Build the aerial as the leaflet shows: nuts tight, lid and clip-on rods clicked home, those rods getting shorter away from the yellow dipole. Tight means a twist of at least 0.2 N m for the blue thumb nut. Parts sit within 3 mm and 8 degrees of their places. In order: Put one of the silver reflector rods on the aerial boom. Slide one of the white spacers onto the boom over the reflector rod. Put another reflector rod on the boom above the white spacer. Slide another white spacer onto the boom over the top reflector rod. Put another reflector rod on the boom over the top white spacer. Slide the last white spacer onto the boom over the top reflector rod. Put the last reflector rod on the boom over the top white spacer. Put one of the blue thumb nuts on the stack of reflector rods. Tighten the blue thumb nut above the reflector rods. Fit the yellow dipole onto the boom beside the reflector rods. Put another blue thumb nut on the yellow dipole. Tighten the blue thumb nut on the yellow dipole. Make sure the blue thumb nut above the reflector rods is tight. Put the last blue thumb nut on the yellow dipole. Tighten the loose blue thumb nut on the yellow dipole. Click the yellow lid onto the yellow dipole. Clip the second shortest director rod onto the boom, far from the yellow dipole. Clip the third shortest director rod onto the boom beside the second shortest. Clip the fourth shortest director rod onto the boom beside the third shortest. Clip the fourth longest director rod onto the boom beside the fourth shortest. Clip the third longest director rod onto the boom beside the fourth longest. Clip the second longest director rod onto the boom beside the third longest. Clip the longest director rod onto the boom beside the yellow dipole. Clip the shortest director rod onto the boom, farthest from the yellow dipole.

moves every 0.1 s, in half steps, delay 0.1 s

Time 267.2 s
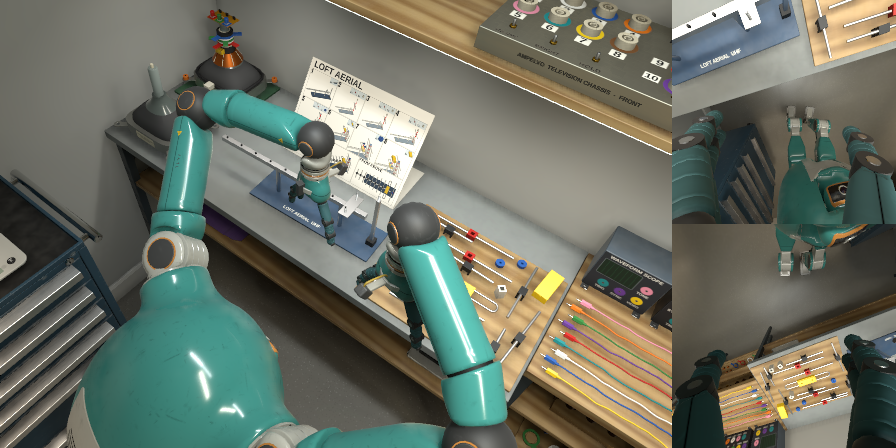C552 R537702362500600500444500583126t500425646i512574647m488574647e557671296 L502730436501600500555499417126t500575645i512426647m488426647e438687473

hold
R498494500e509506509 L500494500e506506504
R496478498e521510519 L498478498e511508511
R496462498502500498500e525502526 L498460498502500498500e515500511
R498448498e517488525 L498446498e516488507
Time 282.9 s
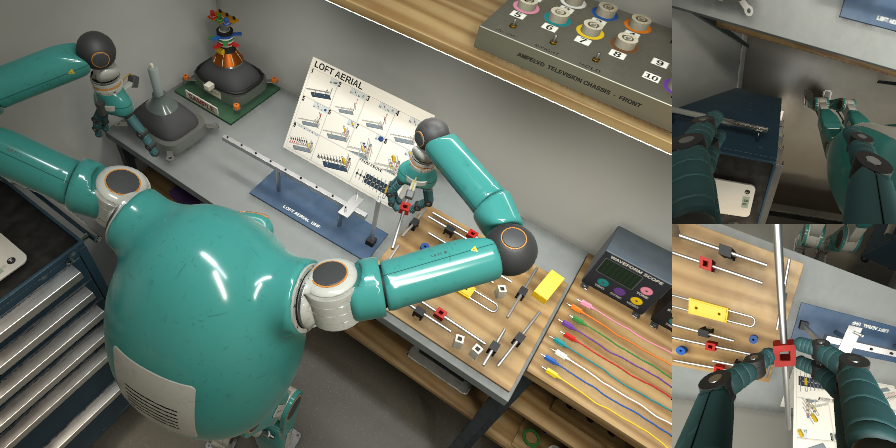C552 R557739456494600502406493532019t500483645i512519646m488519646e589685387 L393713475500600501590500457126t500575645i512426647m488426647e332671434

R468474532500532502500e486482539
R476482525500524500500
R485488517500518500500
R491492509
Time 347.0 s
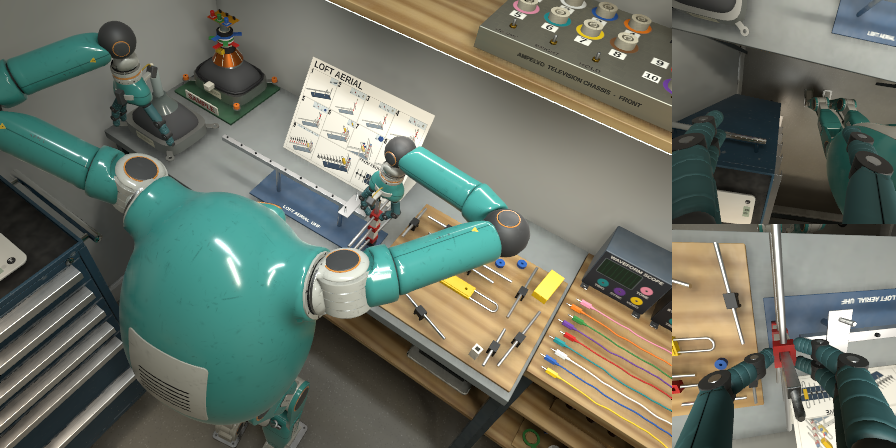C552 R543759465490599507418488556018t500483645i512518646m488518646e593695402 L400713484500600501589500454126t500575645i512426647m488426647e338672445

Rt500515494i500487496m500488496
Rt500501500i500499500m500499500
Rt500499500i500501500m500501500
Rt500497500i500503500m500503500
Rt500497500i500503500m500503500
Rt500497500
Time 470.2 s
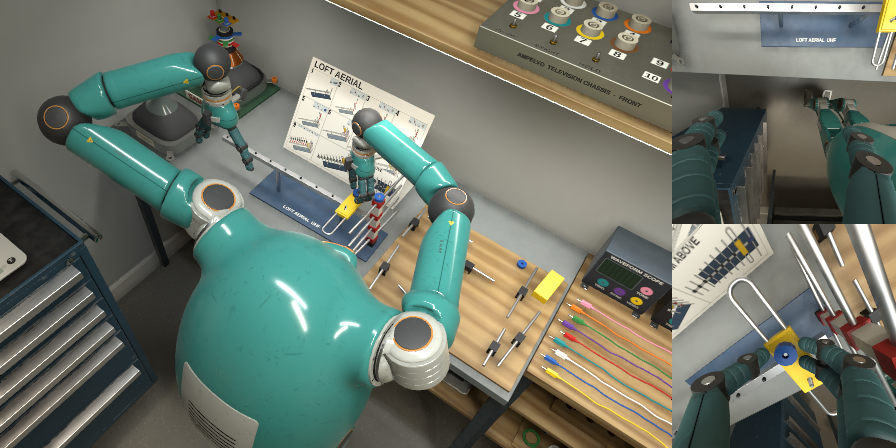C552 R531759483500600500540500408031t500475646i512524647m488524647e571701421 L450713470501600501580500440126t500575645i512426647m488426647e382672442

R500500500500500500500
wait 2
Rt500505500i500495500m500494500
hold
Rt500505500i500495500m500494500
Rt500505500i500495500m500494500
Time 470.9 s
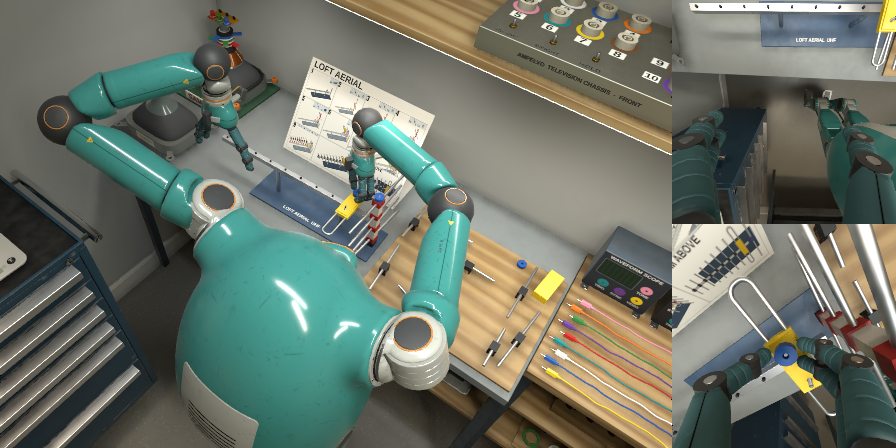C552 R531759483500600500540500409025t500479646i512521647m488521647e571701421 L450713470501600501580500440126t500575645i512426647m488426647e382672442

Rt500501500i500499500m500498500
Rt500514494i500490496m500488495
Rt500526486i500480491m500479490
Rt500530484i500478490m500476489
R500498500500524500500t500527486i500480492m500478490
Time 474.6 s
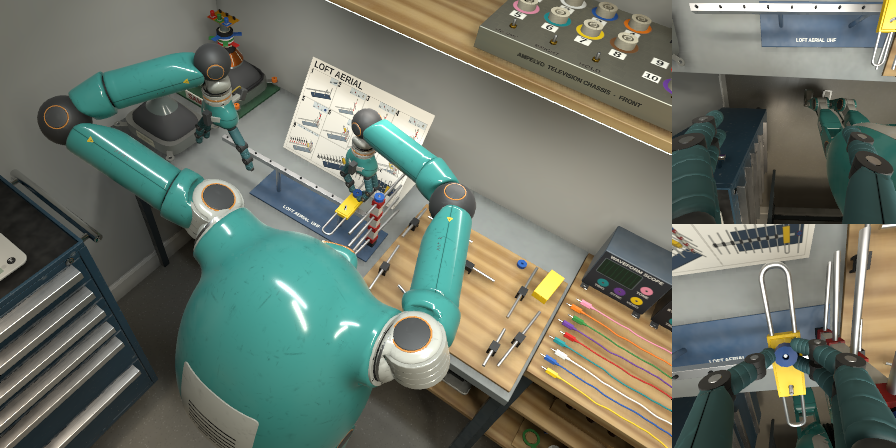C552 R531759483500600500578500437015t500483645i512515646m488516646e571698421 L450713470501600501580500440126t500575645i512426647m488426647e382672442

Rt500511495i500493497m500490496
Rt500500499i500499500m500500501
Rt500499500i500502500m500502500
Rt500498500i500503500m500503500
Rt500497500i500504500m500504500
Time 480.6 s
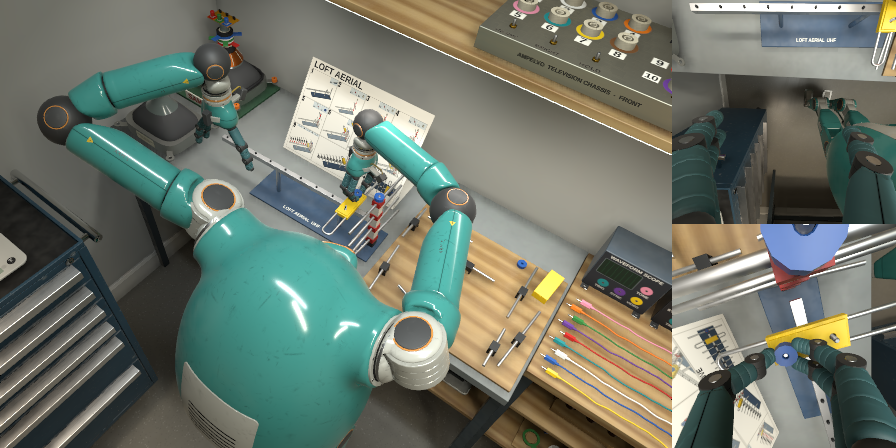C552 R531759483500600500419500441015t500484644i512516646m488515646e572701420 L450713470501600501580500440126t500575645i512426647m488426647e382672442

R502498498500610500500t500515493i500486494
R500498498500610500500t500514494i500487495m500488495e502494500
R500498498498612500500
R500498498498612500500t500513495i500488496m500489496
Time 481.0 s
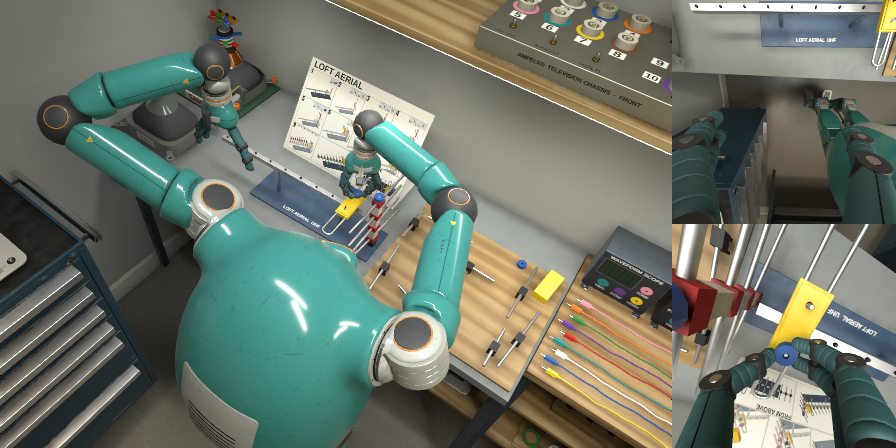C552 R532759483500600501402500520015t500484645i512516646m488515646e573700420 L450713470501600501580500440126t500575645i512426647m488426647e382672442

R500498498500610500500
R500498498500610500500e500494500
R500498498498612500500t500512495i500489496m500490496
R500498500498612500500
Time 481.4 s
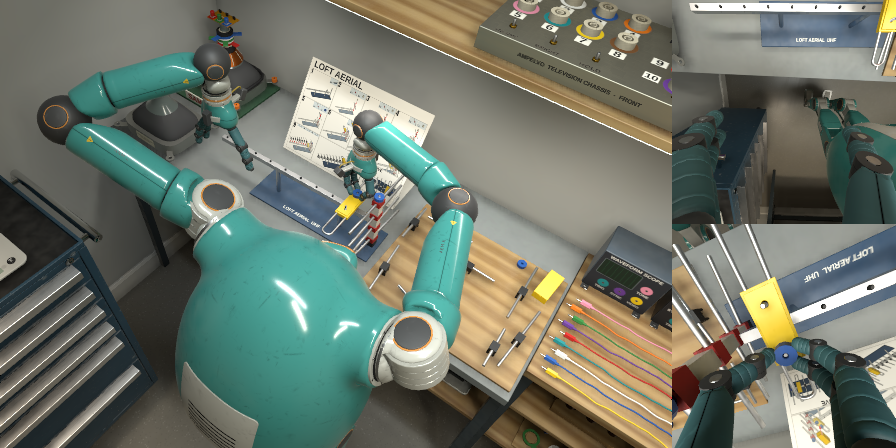C552 R531759482500600501449500586015t500483645i512516647m488515646e573700420 L450713470501600501580500440126t500575645i512426647m488426647e382672442

R498498500500610500500t500514494i500487495m500489496e500496502
R498498500500612500500t500515493i500486494m500488495
R498498500500612500500t500516493m500487495
R500498500498610500500t500511496i500490497m500492497e496494500
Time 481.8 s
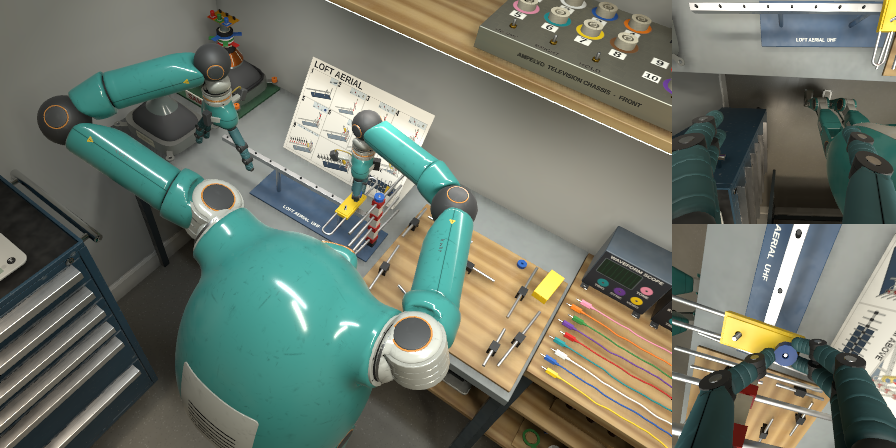C552 R531759482500600500529500596015t500483645i512516646m488515646e572699420 L450713470500600501580500440126t500575645i512426647m488426647e382672442

R500498500498610500500
R500498500500612500500t500512495i500490496m500491497
R498500500500612500500t500513494i500489495
R500498502500610500500i500490496e496494502
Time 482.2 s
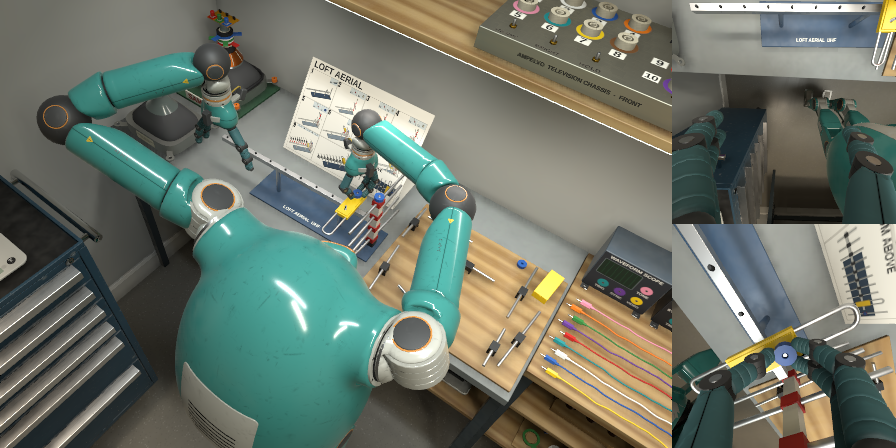C552 R531759482500600500590500543016t500483645i512516647m488515646e572699420 L450713470501600501580500440126t500575645i512426647m488426647e382672442

R500498502498610500500t500512495
R500498502500612500500t500513494i500489496m500490496
R500498502500606500500e500494502
R500498502500564500500
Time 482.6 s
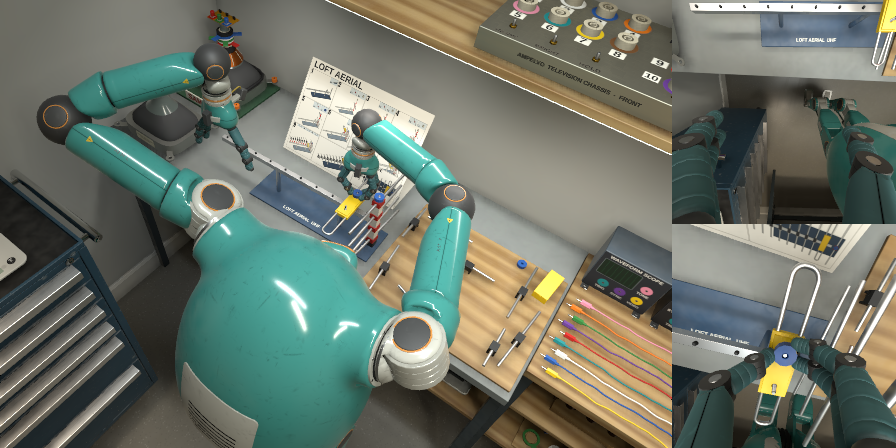C552 R531759483500600500593500462015t500483645i512516646m488515646e571699420 L450713470501600501580500440126t500575645i512426647m488426647e382672442

R500498500500524500500
hold
Rt500514494
Ri500488496m500489496
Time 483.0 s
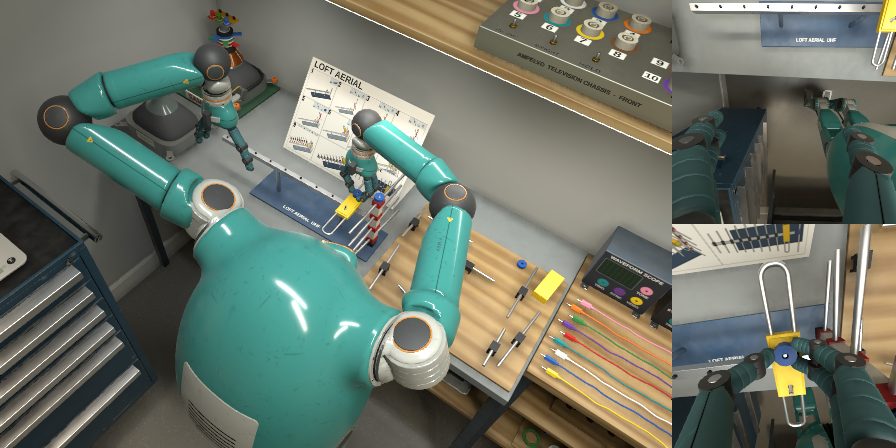C552 R531759483500600500578500437015t500483645i512516646m488515646e571698420 L450713470501600501580500440126t500575645i512426647m488426647e382672442

hold
R500496500
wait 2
Rt500507497i500494498m500495498
Rt500499500i500499500m500499500
Rt500498500i500501500m500502500
Rt500498500i500503500m500503500
Rt500497500i500504500m500504500
Rt500495500i500506500m500507500
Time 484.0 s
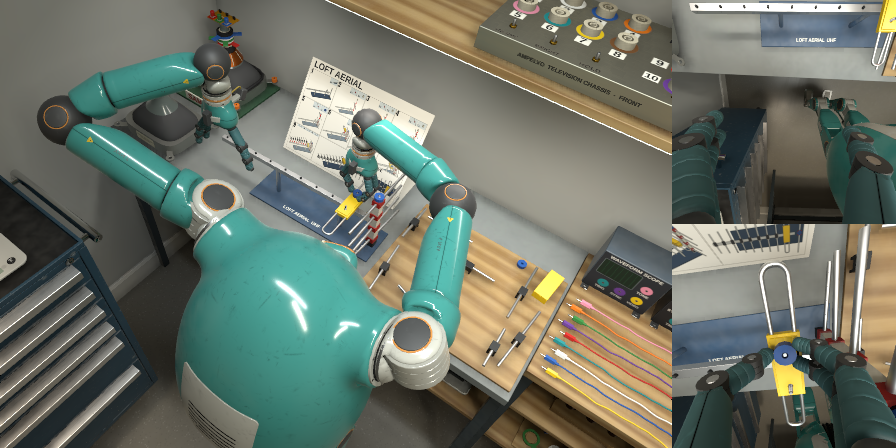C552 R531759483500600500578500438020t500480645i512518647m488517646e571698420 L450713470501600501580500440126t500575645i512426647m488426647e382672442

R500500500t500496500
hold
Rt500499500
hold
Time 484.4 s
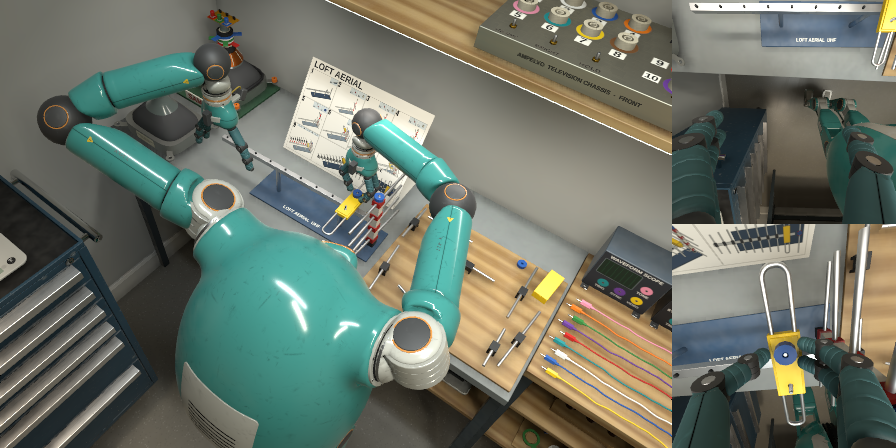C552 R531759483500600500578500438030t500476645i512523647m488523646e571698420 L450713470501600501580500440126t500575645i512426647m488426647e382672442

R500500500500474500500
R498500498500430500500t500499500
R498500498500402500500
R500500498500392500500e500500500
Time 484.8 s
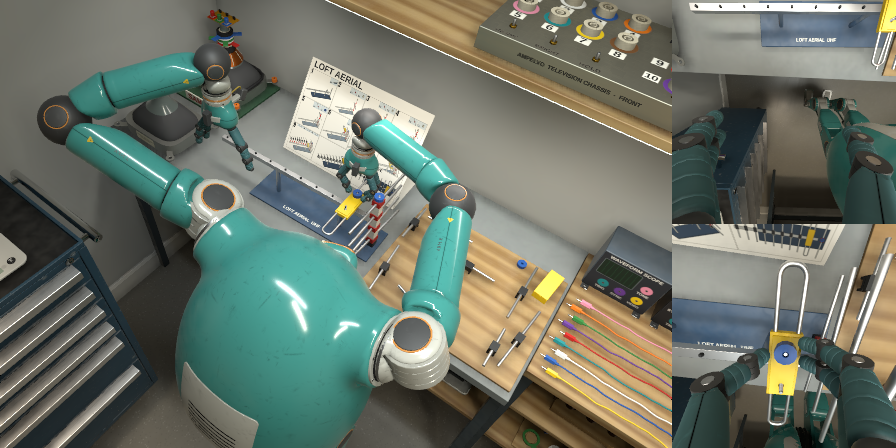C552 R531759483500600500594500467031t500476645i512524647m488524647e571698420 L450713470501600501580500440126t500575645i512426647m488426647e382672442

R502500498500390500500
R502500498502388500500
R500500498502388500500
R500500498500390500500e502498500
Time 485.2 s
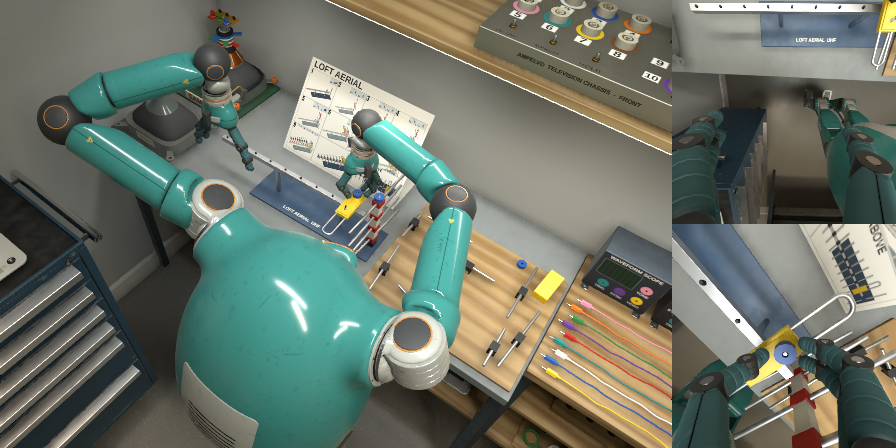C552 R531759482500600500588500547032t500475645i512524647m488524647e572699420 L450713470501600501580500440126t500575645i512426647m488426647e382672442

R502500500500390500500
R502500500500388500500
R502500500500388500500
R502500500502390500500e502498498
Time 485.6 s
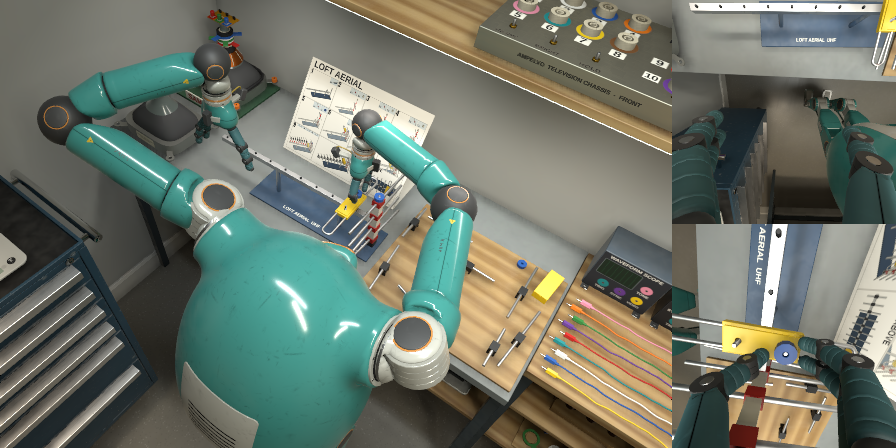C552 R531759482500600500525500597032t500475645i512524647m488524647e572699420 L450713470501600501580500440126t500575645i512426647m488426647e382672442

R502500500502390500500
R502498500500390500500
R502500500500388500500
R502500502500390500500e500498500
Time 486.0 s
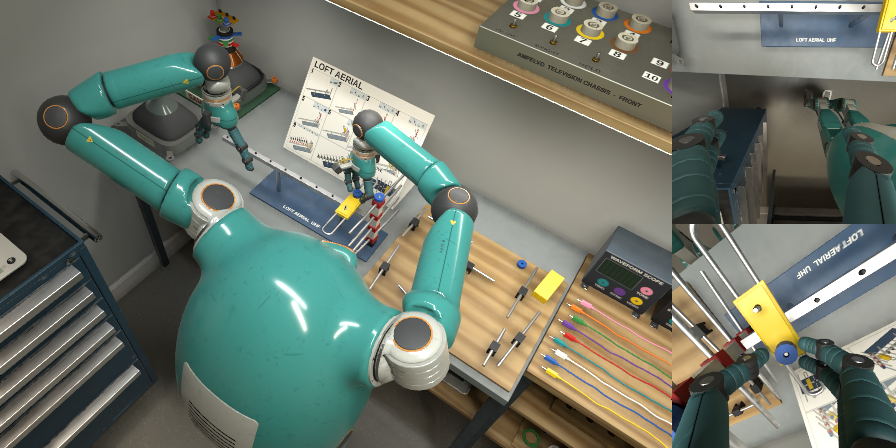C552 R531759482500600500446500584032t500475645i512524647m488524647e573700420 L450713470501600501580500440126t500575645i512426647m488426647e382672442

R502500502500390500500
R500500502500390500500
R500500502500388500500
R500500502500388500500e498498500
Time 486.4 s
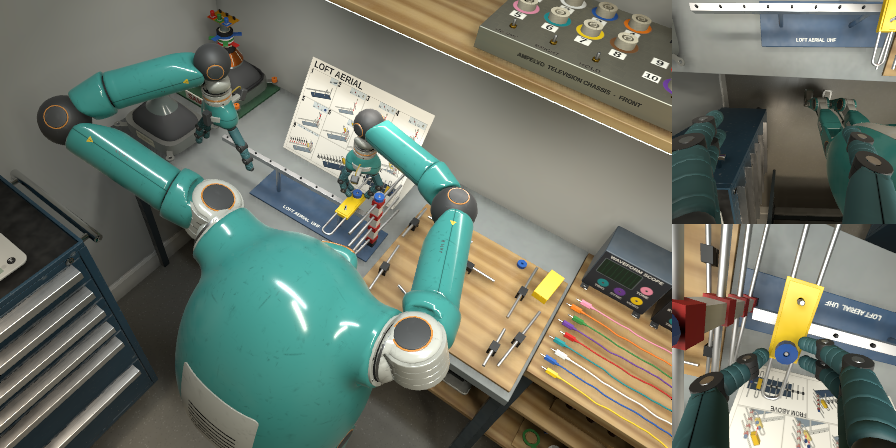C552 R532759483500600500401500516032t500475645i512524647m488524647e573700420 L450713470501600501580500440126t500575645i512426647m488426647e382672442

R500500502502390500500
R500500502502390500500
R498500502500388500500
R498500502500390500500e496496502
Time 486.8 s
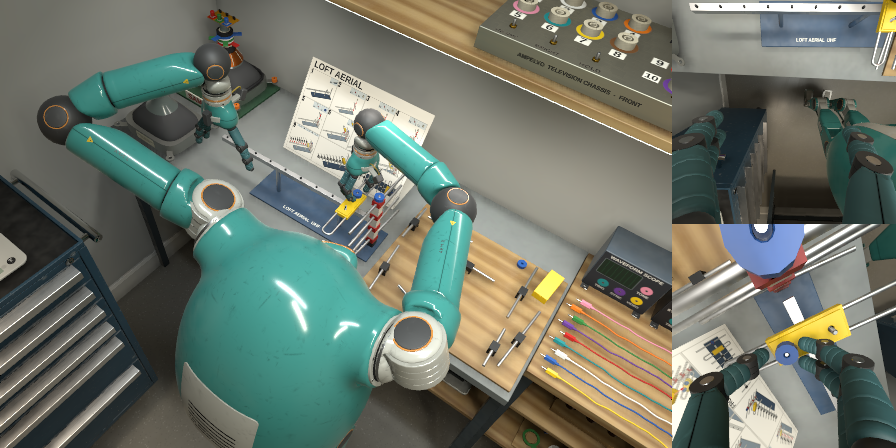C552 R532759483500600500421500438032t500475645i512524647m488524647e572701420 L450713470501600501580500440126t500575645i512426647m488426647e382672442

R498500500502390500500
R498500500502390500500
R498500500500388500500
R498500500500388500500e496498500
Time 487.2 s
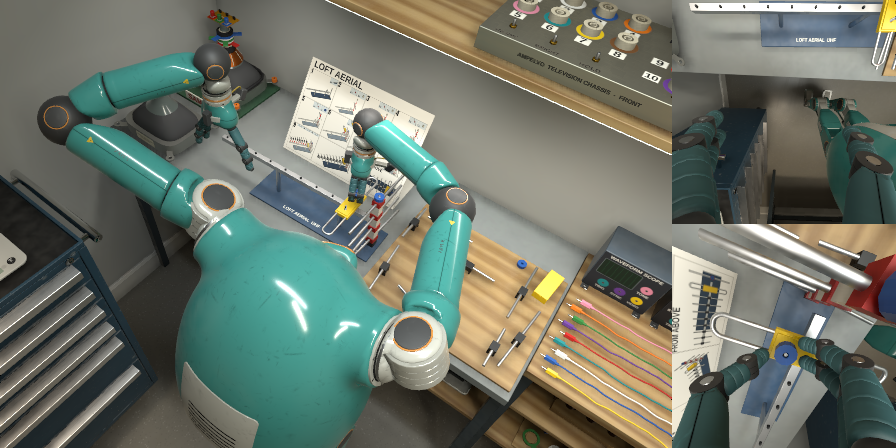C552 R531759483500600500492500400032t500475645i512524647m488524647e572701420 L450713470501600501580500440126t500575645i512426647m488426647e382672442

R498500500500414500500
R500498500502458500500
hold
R500500500500500500500
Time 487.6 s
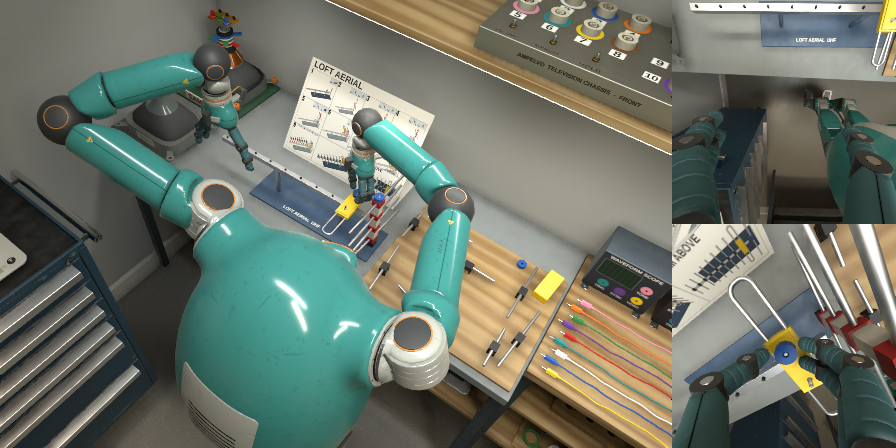C552 R531759483500600500541500409032t500475645i512524647m488524647e571701420 L450713470501600501580500440126t500575645i512426647m488426647e382672442

hold
R500500500
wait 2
R502502500
hold
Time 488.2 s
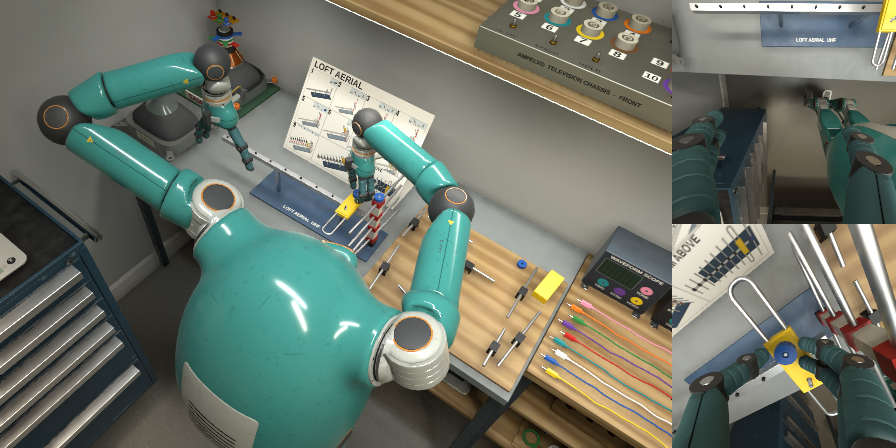C552 R531759483500600500541500409032t500475645i512524647m488524647e571701420 L450713470501600501580500440126t500575645i512426647m488426647e382672442

hold
hold
Rt500504500i500494499m500495500
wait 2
Rt500504500i500495500m500495500
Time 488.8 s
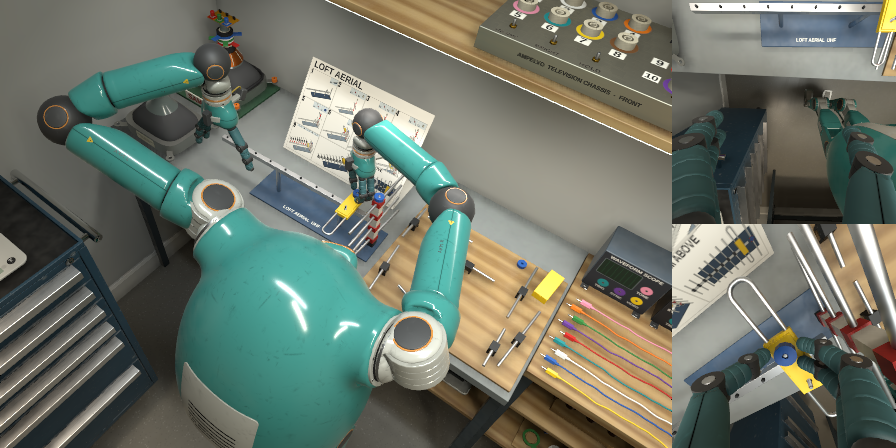C552 R531759483500600500540500409026t500478645i512520647m488521647e572701420 L450713470501600501580500440126t500575645i512426647m488426647e382672442

Rt500504500m500495500
Rt500504500
Rt500499500i500499500m500499500
Rt500513495i500490496m500489496
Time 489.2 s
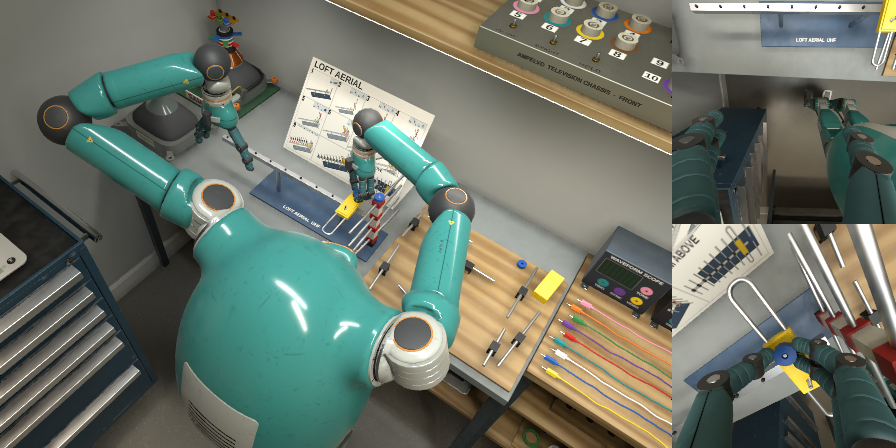C552 R531759483500600500540500409019t500481645i512516647m488518647e572701420 L450713470501600501580500440126t500575645i512426647m488426647e382672442

Rt500525488i500481492m500480491
Rt500529484i500478489m500476488
R500500500500522500500t500524488i500481492m500479491
R502498500500564500500t500519491i500485494m500483493
R502498500500594500500t500516493i500487495m500485494
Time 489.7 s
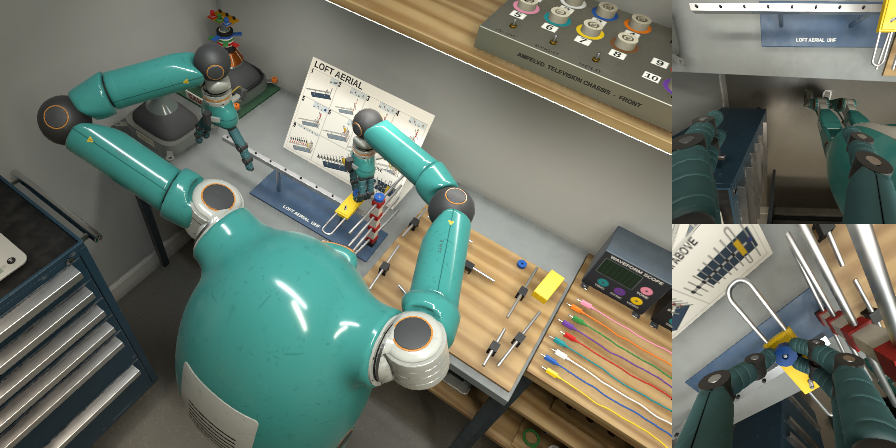C552 R531759483500600500535500406014t500484644i512514645m488516646e572701420 L450713470501600501580500440126t500575645i512426647m488426647e382672442

R502498500500602500500e500494500
R502498500500604500500i500487495
R502498500500604500500
R502500500498604500500t500518492i500485494m500483494
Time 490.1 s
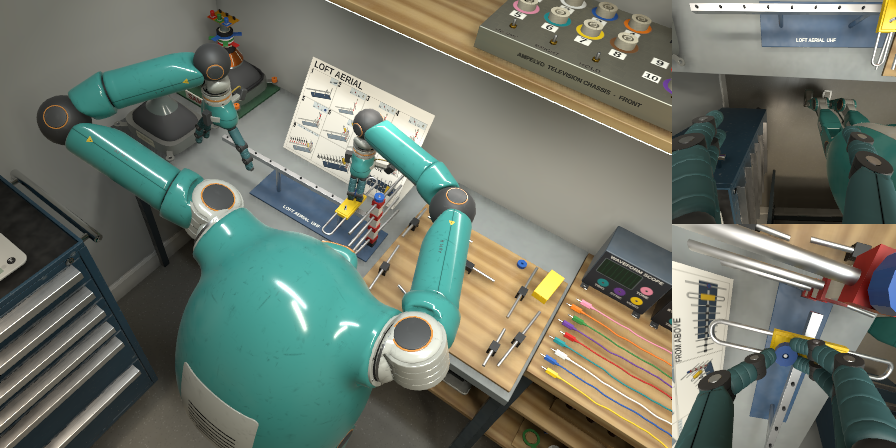C552 R531759483500600500463500407015t500484644i512514646m488516646e572701420 L450713470501600501580500440126t500575645i512426647m488426647e382672442

R502498500498604500500t500520490i500484493m500481492e500494500
R502498500500604500500t500522489i500482492m500480491
R502498500500606500500
R502498500500604500500m500480492
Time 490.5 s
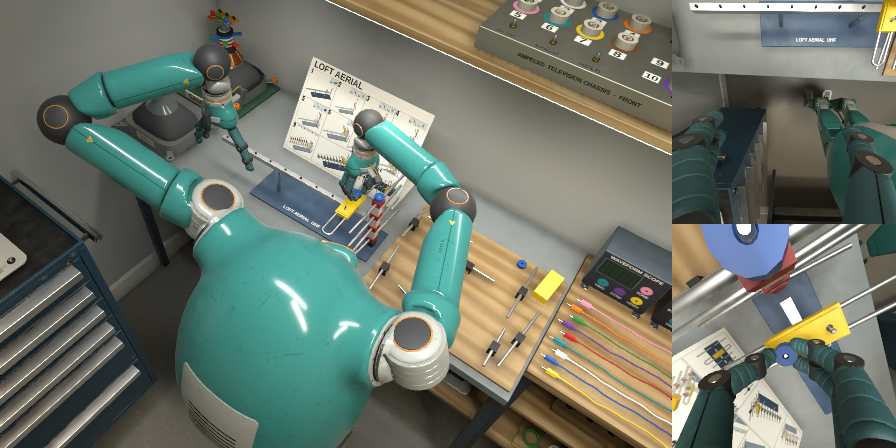C552 R532759483500600500409500459014t500484644i512514646m488516646e572700420 L450713470501600501580500440126t500575645i512426647m488426647e382672442

R502498500500604500500e502494500
R502498500500606500500
R502498500498604500500
R502498500498604500500
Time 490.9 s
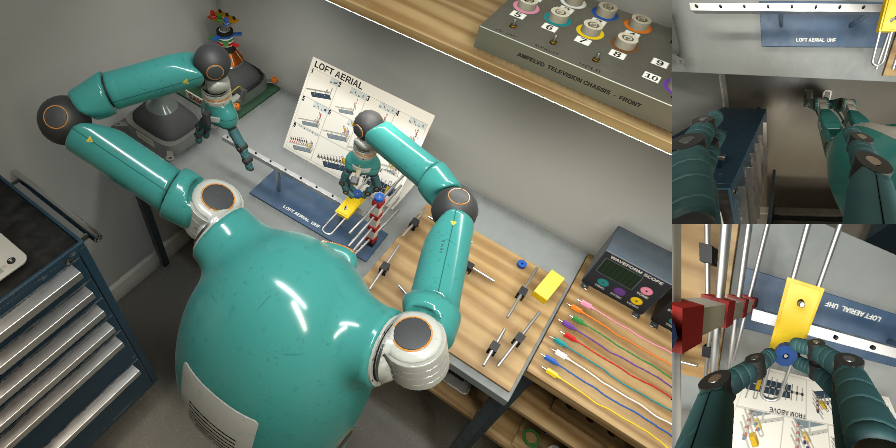C552 R531759482500600501407499536014t500484644i512514646m488516646e573700420 L450713470501600501580500440126t500575645i512426647m488426647e382672442

R502498500500606498500t500521490i500483493m500481492e500492500
R502498500500604498500
R502498500498604500500
R502498500498604500500
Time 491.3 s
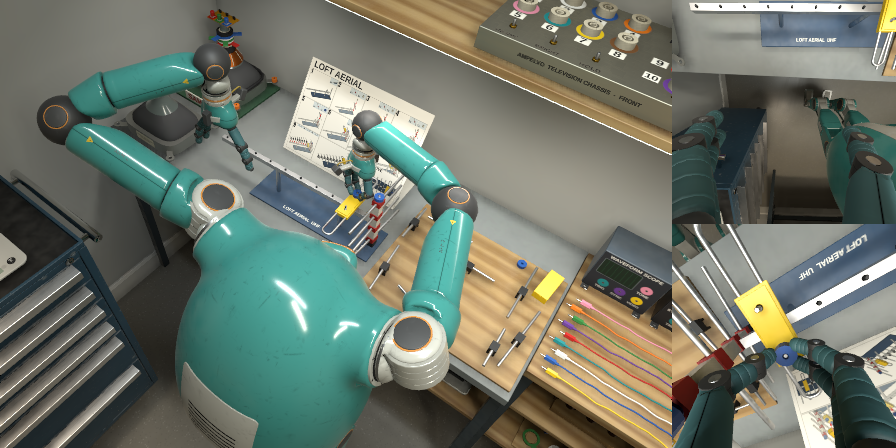C552 R531759482500600501458500591014t500484644i512514646m488516646e573700420 L450713470501600501580500440126t500575645i512426647m488426647e382672442

R502498500500606500500e500494500
R502498500500606500500
R502498500498604500500t500520491i500484494m500482493
R504498500498582500500
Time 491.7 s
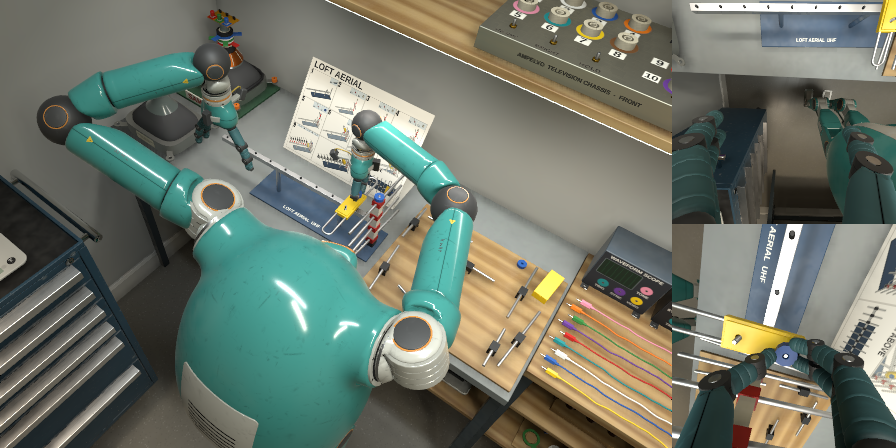C552 R531759482500600500533500594014t500484644i512513646m488516646e572700420 L450713470501600501580500440126t500575645i512426647m488426647e382672442

R504498498500542498500
Rt500519491i500488494
Rt500518492i500488495m500483493
Rt500517492i500489495
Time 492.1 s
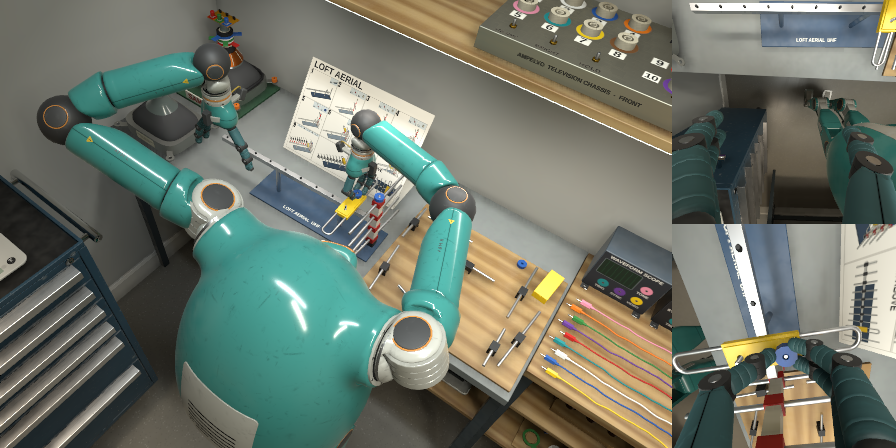C552 R530759482500600500565499576014t500483644i512512646m488516647e572700420 L450713470501600501580500440126t500575645i512426647m488426647e382672442

Rt500509497i500494498m500491497
Rt500501500i500499500m500499500
Rt500499500i500501500m500501500
Rt500498500i500503500m500503500
Rt500497500i500504500m500503500
Rt500494500i500510500m500506500
Rt500492500i500511500
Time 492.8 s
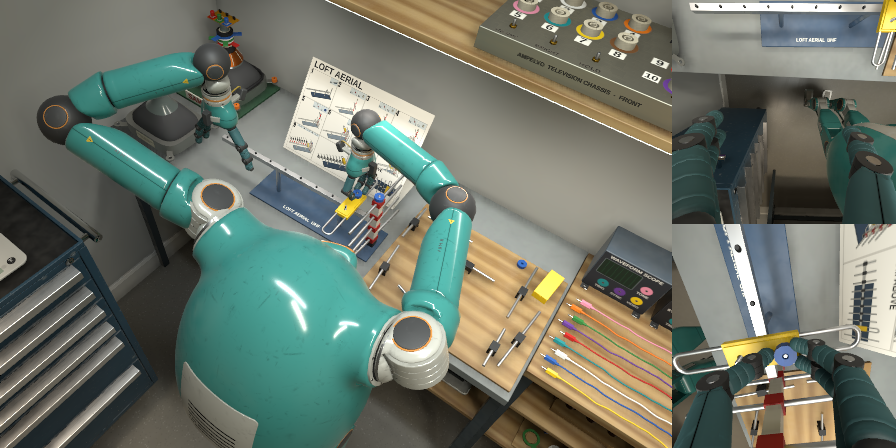C552 R531759482500600500566499575020t500480645i512515646m488519647e572700420 L450713470501600501580500440126t500575645i512426647m488426647e382672442

Rt500496500i500510499
Ri500504500
Ri500500501
R500492500i500498500
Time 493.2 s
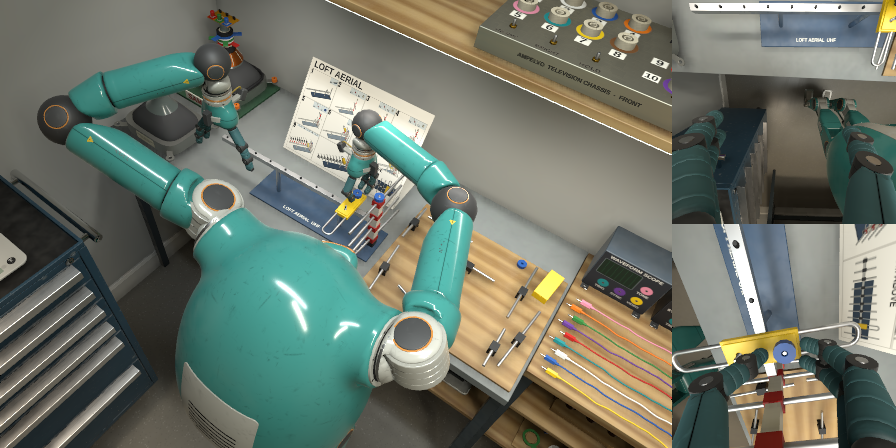C552 R531759482501600500566499575034t500474645i512526646m488524647e572700420 L450713470501600501580500440126t500575645i512426647m488426647e382672442

R500478500e500482500
R500468500e500476500
R500468500e498480500
R500476500
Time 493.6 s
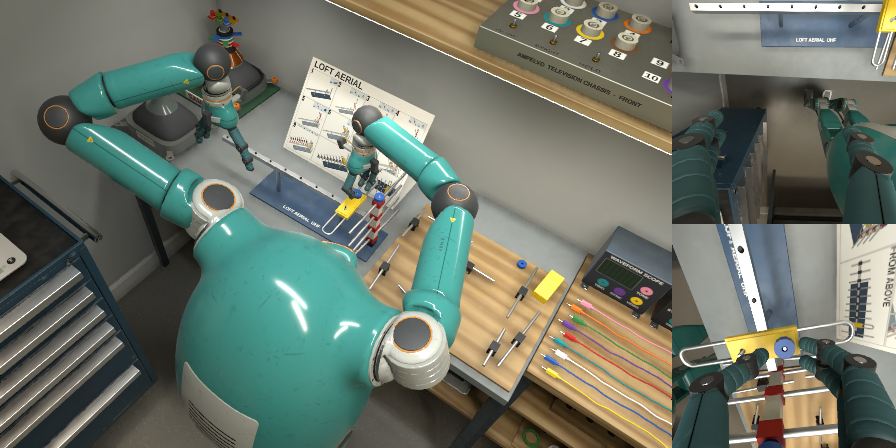C552 R531755482501600500566499575033t500475645i512524646m488524647e572697420 L450713470501600501580500440126t500575645i512426647m488426647e382672442

hold
hold
hold
hold
R504486494500494500500
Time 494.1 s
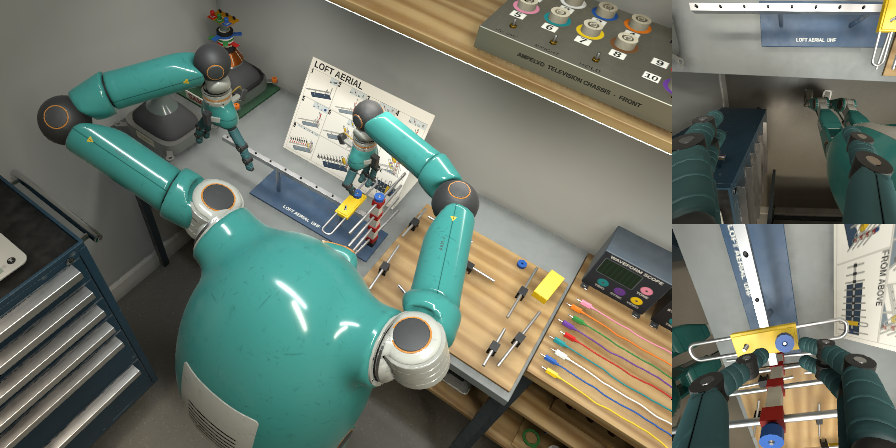C552 R531752482501600500566499575033t500475645i512524646m488524647e572695420 L450713470501600501580500440126t500575645i512426647m488426647e382672442

R509472489500484500500
R515456481500476502500
R518448475500470502500
R520444473500466500500
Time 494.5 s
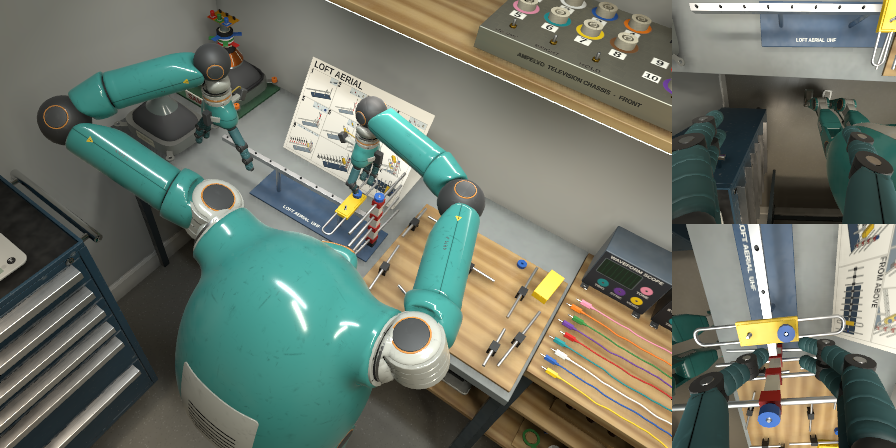C552 R533747480500600500557500582033t500475645i512524646m488524647e575693419 L450713470501600501580500440126t500575645i512426647m488426647e382672442

R520450473500466500500
R522464473498466500500
R522478473498466500500
R522490473500466500500e529490482
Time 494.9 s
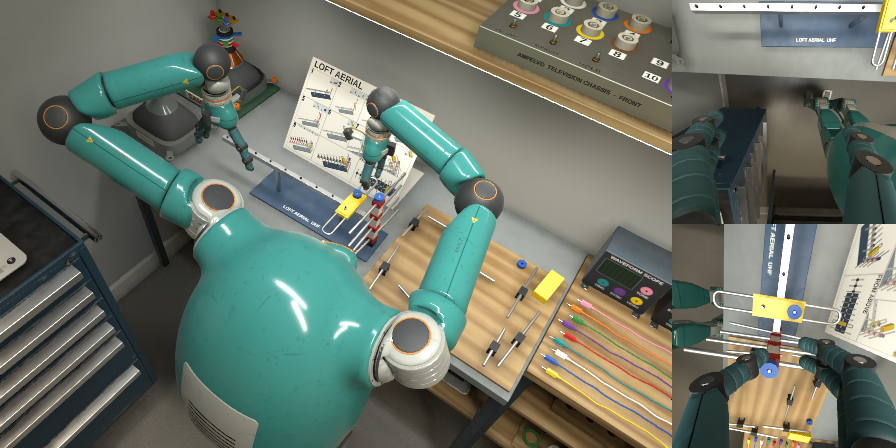C552 R537736474500600500535500594033t500475645i512524646m488524647e582688415 L450713470501600501580500440126t500575645i512426647m488426647e382672442

R520496473500466500500
R518496475500468500500
R515498479500472500500
R513498485500480500500
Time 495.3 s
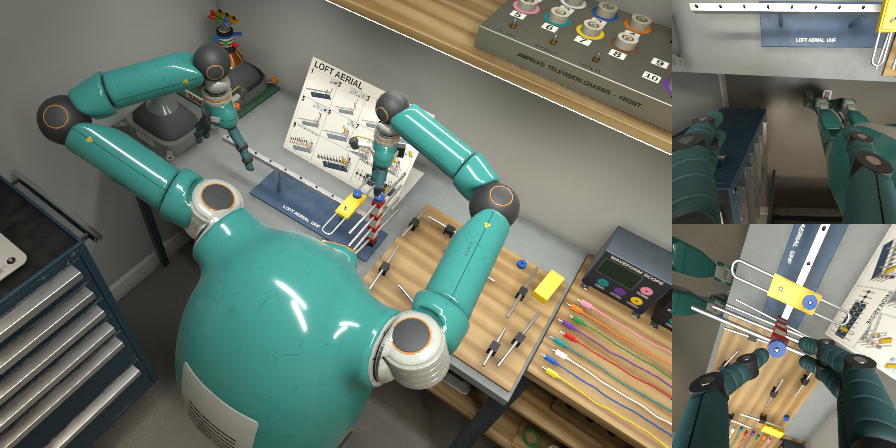C552 R542735468500600500510500599033t500475645i512524646m488524647e588687411 L450713470501600501580500440126t500575645i512426647m488426647e382672442

R509498489498486500500
R504500494
R502500498500498500500
hold
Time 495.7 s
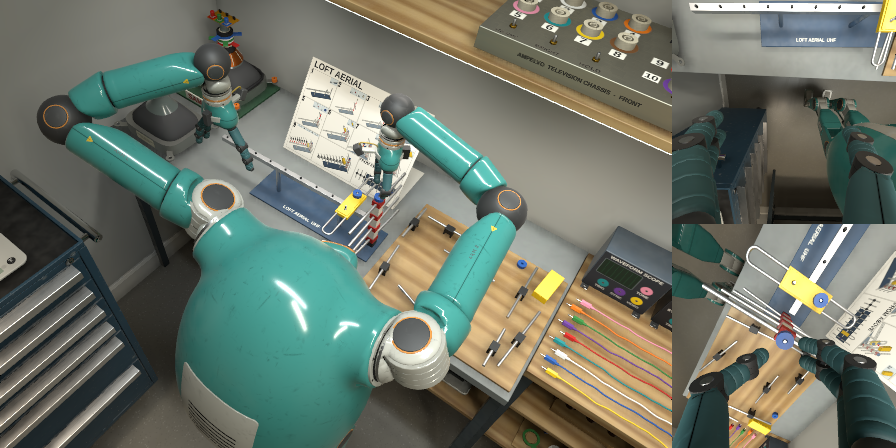C552 R544734465500600500499500600033t500475645i512524646m488524647e591687409 L450713470501600501580500440126t500575645i512426647m488426647e382672442

hold
R496512500
R494524500
R496528500
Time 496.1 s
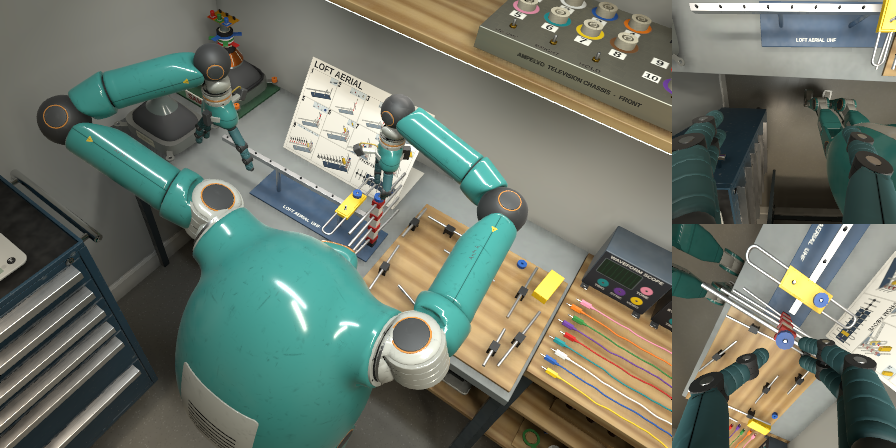C552 R543735465500600500498500600033t500475645i512524646m488524647e591688409 L450713470501600501580500440126t500575645i512426647m488426647e382672442

R498526502
R500526500
R500522500
R500512500
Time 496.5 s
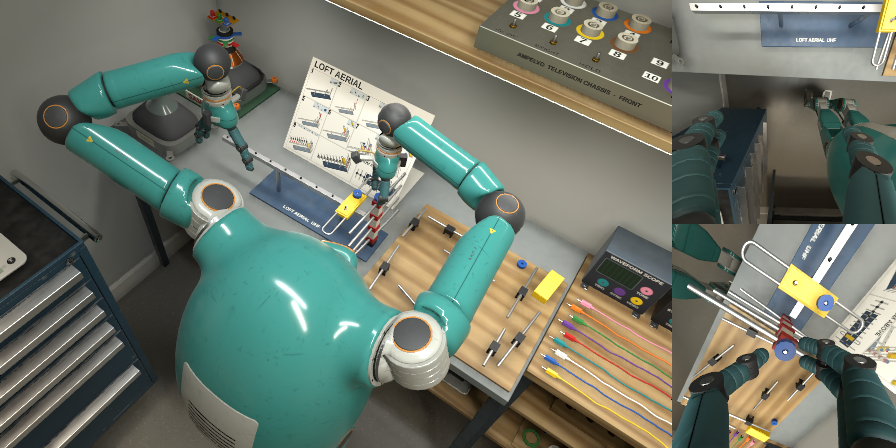C552 R543741465500600500498500600033t500475645i512524646m488524647e592691410 L450713470501600501580500440126t500575645i512426647m488426647e382672442

hold
hold
Rt500504500i500497500m500495499
Rt500510500i500490500m500494499
hold
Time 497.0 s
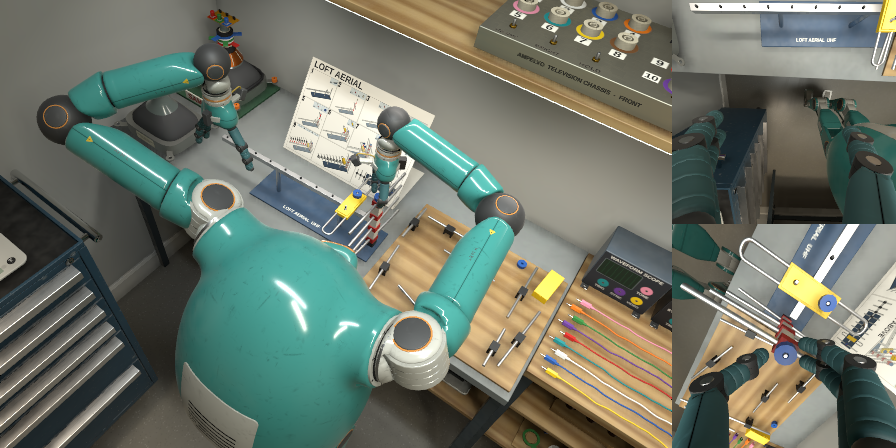C552 R543743465500600500498500600032t500475645i512523646m488524647e592692410 L450713470501600501580500440126t500575645i512426647m488426647e382672442

Rt500504500i500496500m500495500
Rt500499500m500496500
Rm500496500
Rt500509497i500494498m500496498
Rt500523490i500483494m500486494
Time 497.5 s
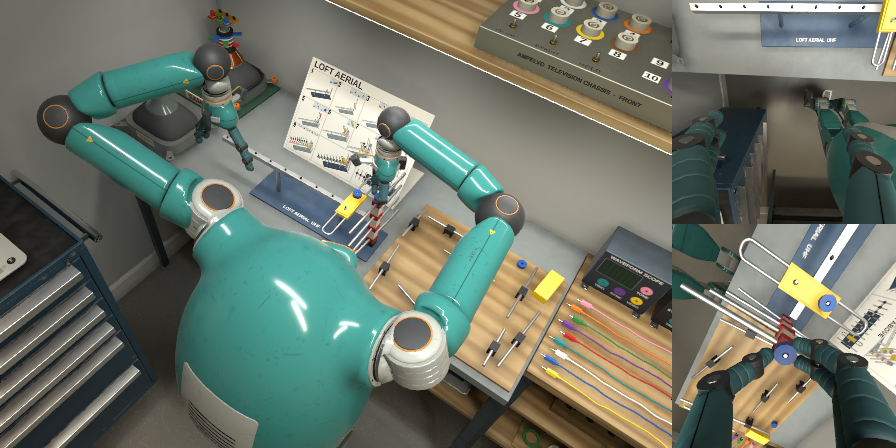C552 R543743465500600500498500600020t500480646i512517646m488518647e592692410 L450713470501600501580500440126t500575645i512426647m488426647e382672442

R500500500500506500500t500526488i500481493m500483493
R500500500500538500500t500525488i500481493m500482493
R500500502500570500500t500526486i500480491m500480491
R500500502500586500500t500526486m500479491e500488500
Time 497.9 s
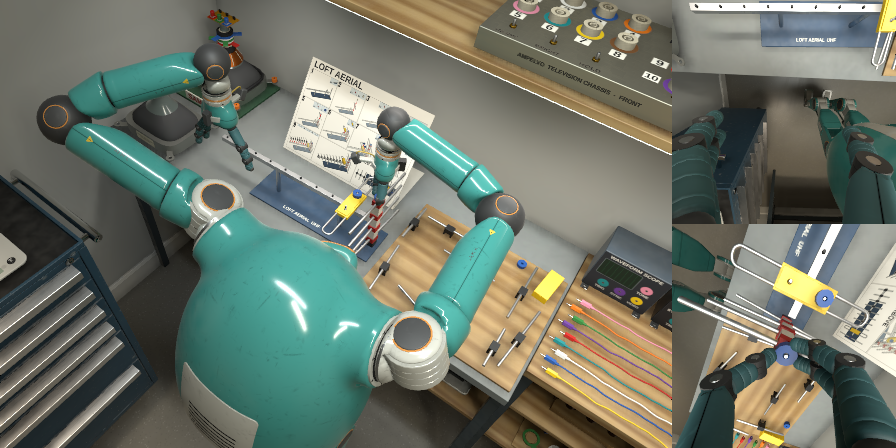C552 R543743465500600500517500598014t500484645i512514646m488517646e592692410 L450713470501600501580500440126t500575645i512426647m488426647e382672442

R500500502500592500500t500527485i500481491m500478490
R502498500498592500500t500528484i500481491m500477489
R502498500498586500500t500527485i500482492m500477490
R504498500500556500500
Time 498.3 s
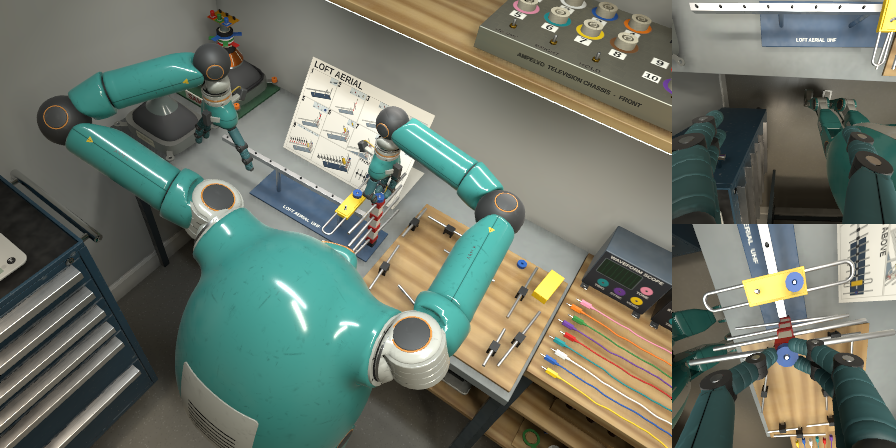C552 R542743466500600500573500568013t500485644i512512645m488518646e591690410 L450713470501600501580500440126t500575645i512426647m488426647e382672442

R504498498500522500500i500484493
Rt500525486i500488494m500475489
hold
Rt500519491i500492496m500481493
Rt500507498i500497499m500493498
Rt500499500i500501500m500501500
R506500494t500498500i500502500m500502500
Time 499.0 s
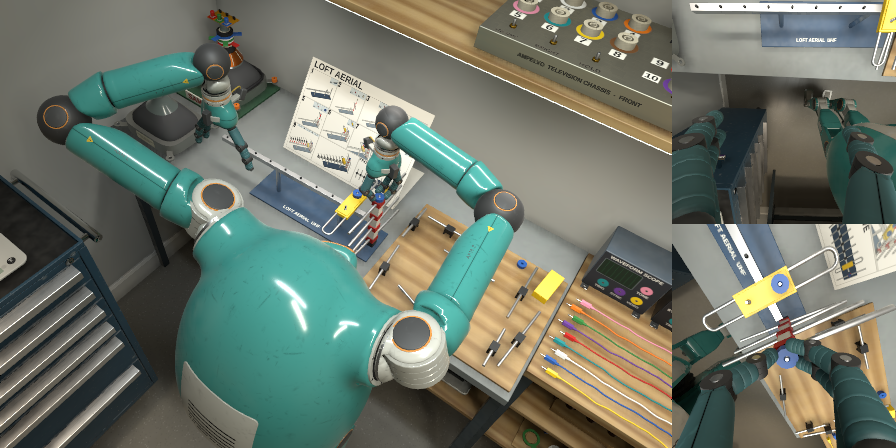C552 R542743466500600500584500554013t500485644i512510645m488519646e591690410 L450713470501600501580500440126t500575645i512426647m488426647e382672442

R506500494t500497500i500503500m500503500
Rt500497500i500504500m500504500
Rt500493500i500512501m500505500
Ri500515501m500503500
